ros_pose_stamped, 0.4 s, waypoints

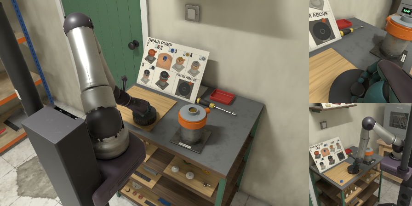R 457 158 64, 42 17 -89, 37 -93 0, 18, tips 15 25 125, 16 70 126, 6 45 62, -10 43 56, -22 42 51. Base. Camera -318 -475 896, 64 46 -62, 56 -83 -4
pose: {position: {x: 0.4570, y: 0.1583, z: 0.0640}, orientation: {x: -0.956, y: -0.182, z: -0.226, w: 0.045}}
gripper: {position: 0.0176}
thumb: {thumb_x: 0.0152, thumb_y: 0.0247, thumb_z: 0.1245}
index: {index_x: 0.0161, index_y: 0.0698, index_z: 0.1257}
middle: {middle_x: 0.0063, middle_y: 0.0449, middle_z: 0.0622}
ring: {ring_x: -0.0104, ring_y: 0.0428, ring_z: 0.0557}
little: {little_x: -0.0219, little_y: 0.0417, little_z: 0.0509}
base: {forward: 0.0000, left: 0.0000, turn_left: 0.000}

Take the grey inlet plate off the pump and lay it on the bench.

pose: {position: {x: 0.4576, y: 0.1300, z: 0.1256}, orientation: {x: -0.964, y: -0.130, z: -0.231, w: 0.032}}
gripper: {position: 0.0474}
thumb: {thumb_x: 0.0153, thumb_y: 0.0045, thumb_z: 0.1245}
index: {index_x: 0.0149, index_y: 0.0882, index_z: 0.1256}
middle: {middle_x: 0.0063, middle_y: 0.0444, middle_z: 0.0694}
ring: {ring_x: -0.0104, ring_y: 0.0401, ring_z: 0.0637}
little: {little_x: -0.0209, little_y: 0.0391, little_z: 0.0569}
base: {forward: -0.0001, left: 0.0001, turn_left: 0.000}
